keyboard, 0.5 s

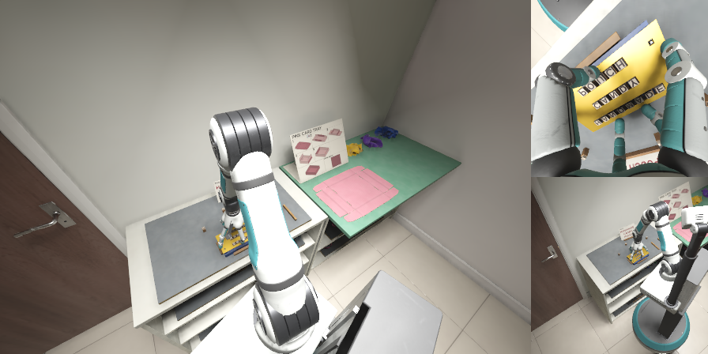R -132 797 504, 0 100 0, -51 1 86, 83, tips 0 -58 146, 89 -30 144, 26 37 145, -27 37 145, -90 -30 145. Base. Camera 854, 0 67 74, 100 0 0

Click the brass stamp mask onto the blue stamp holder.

> a1 r14 w1 x15
